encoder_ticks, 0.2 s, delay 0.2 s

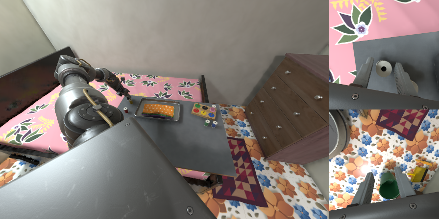R joints 106 48 -115 125 -73 -6 87, 452 -323 898, 12 -3 -99, 97 -20 12, 40. L joints 67 92 -110 66 -24 15 98, 325 834 779, 39 15 -91, 36 -93 0, 40. Torso joints 700. Base. Head 50 47. Camera 101 62 1396, 44 53 -73, 77 -64 0
3255,2599,737,3475,1219,1981,3033,40,2806,3096,797,2794,1774,2220,3163,40,700,0,0,2048,2621,2581

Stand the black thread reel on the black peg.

3255,2598,737,3475,1219,1981,3033,40,2795,3087,785,2788,1798,2222,3176,40,700,0,0,2048,2621,2581
